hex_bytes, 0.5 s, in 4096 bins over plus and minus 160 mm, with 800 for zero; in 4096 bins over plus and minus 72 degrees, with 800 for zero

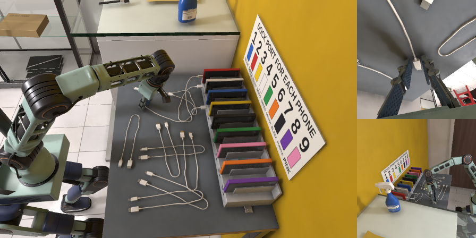R -112 777 680, -28 94 20, -57 0 -82, 25. Base. Camera 802, 3 79 61, 100 -4 0

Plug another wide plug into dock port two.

800800800800800800FFF800800800
